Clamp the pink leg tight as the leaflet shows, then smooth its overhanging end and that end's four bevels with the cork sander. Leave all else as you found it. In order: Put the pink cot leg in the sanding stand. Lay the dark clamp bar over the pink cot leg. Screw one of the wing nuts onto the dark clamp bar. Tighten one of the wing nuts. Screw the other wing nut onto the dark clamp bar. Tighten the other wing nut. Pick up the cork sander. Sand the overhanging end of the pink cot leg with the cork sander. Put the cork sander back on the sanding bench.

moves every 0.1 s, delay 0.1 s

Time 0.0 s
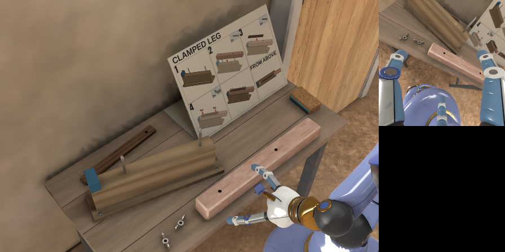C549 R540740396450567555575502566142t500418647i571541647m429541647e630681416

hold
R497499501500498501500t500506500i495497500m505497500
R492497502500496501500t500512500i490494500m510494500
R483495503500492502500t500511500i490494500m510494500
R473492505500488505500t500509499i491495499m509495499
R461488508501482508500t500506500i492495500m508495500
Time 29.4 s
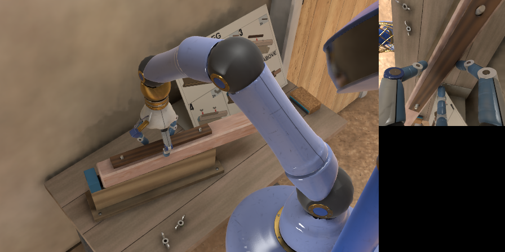C549 R479743444501600496457504590068t500460646i535520646m460522647e520631398

R500498500m506498500
R500495500
R501490500502500502500m504499500
R501483499506500506500m501500500
R502479498510500511500t500506500i495497500m505498500
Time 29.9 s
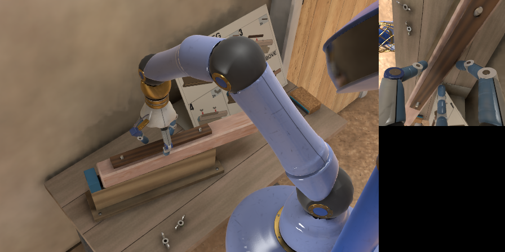C549 R479740444498600498457501590065t500460646i535520646m465520647e524627395

R502477498514500515500t500510500i491495500m509495500
R502481499514501515500t500503499i496498499m504497499
R502488499511501512500t500507498i490494497m510494497
R501494500507500507500t500503500i497498500m503498500
Rt500503500i497498500m504498500
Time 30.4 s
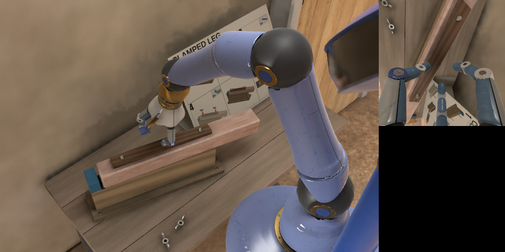C549 R479730444475595519461472588044t500469645i525515645m474515645e539618388

Rt500507499i492495498m509495498
R500500500t500500501i500500501m501500500
Rt500504500i495497499m505497499
Rt500497501i505503502m495503502
hold
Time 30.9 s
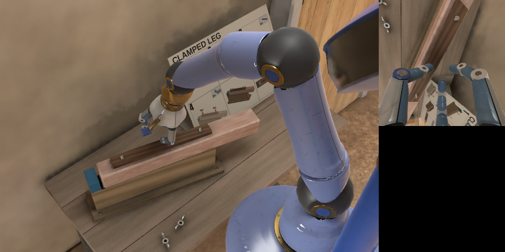C549 R479730444474594520461470587034t500473646i521512645m479512645e540618388

R499500500
R499501500500500501500
hold
hold
hold
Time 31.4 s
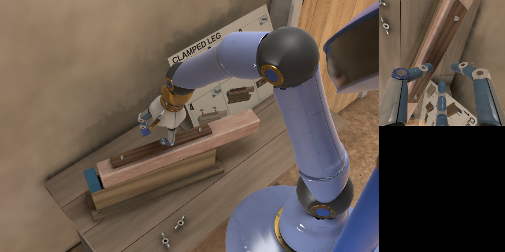C549 R479730444473594520462470587043t500471646i525515647m475515647e540618388

B496498500
B487492500
B477485500
R503498500 B470481500
B469481500
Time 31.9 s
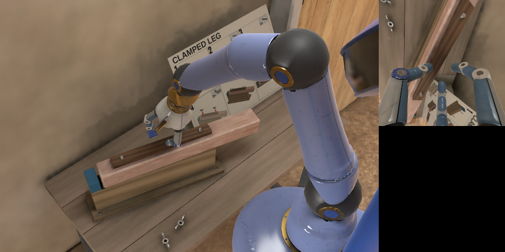C549 R487730442473594520461470587043t500471646i526515647m475515647e550618386

B474484500
B485490500
hold
hold
hold
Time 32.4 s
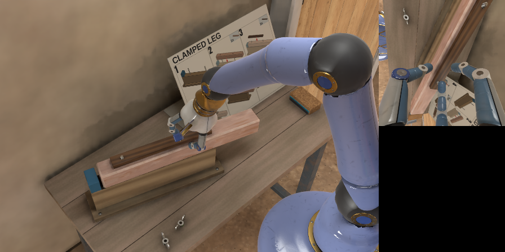C549 R497730440473594520461470587043t500471646i526515647m475515647e558618384

hold
hold
hold
hold
hold
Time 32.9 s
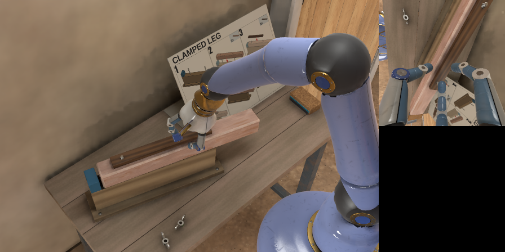C549 R497730440473594520461470587043t500471646i526515647m475515647e558618384

R500501498501495499500
R499501496503489497500
R499502494504482496500
R499504491506474494500
R499507489508466492500
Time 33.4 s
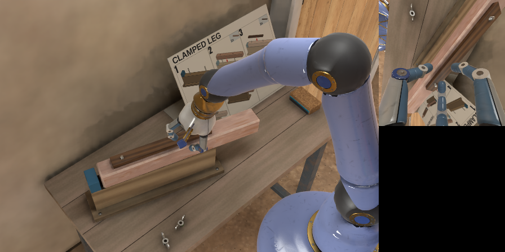C549 R497731437474594519438468572043t500471646i526515647m475515647e559618385

R498508486510460492500
R498510485511457492500
R499511485511455492500
R499513485511455493500
R499514485512455493500
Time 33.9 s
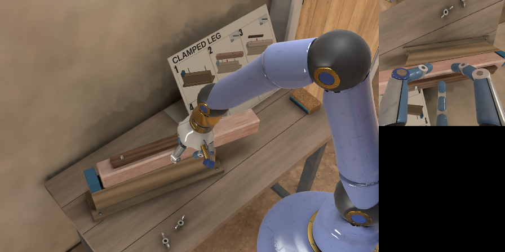C549 R496737429473595517404473496043t500471646i526515647m475515647e559618387

R498514486512457494500
R498515486511459494500
R498516486511458493500
R499517485511456493500
R498517484511456493500
